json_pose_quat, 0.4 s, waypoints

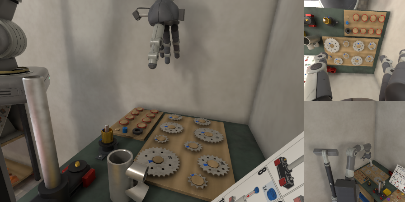R 538 -180 282, 0 0 -100, 70 71 0, 152, tips 0 -93 176, 30 125 157, 0 90 178, -30 125 157. Camera 259 -678 320, 42 85 -31, 90 -44 4
{"arm": {"position": [0.538, -0.180, 0.282], "rotation": [0.000, -0.381, -0.925, 0.000], "gripper": 0.152, "thumb": [0.000, -0.093, 0.176], "index": [0.030, 0.125, 0.157], "middle": [0.000, 0.090, 0.178], "ring": [-0.030, 0.125, 0.157]}}

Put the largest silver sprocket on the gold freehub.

{"arm": {"position": [0.490, -0.278, 0.180], "rotation": [0.041, -0.163, -0.986, 0.018], "thumb": [0.000, -0.092, 0.176]}}
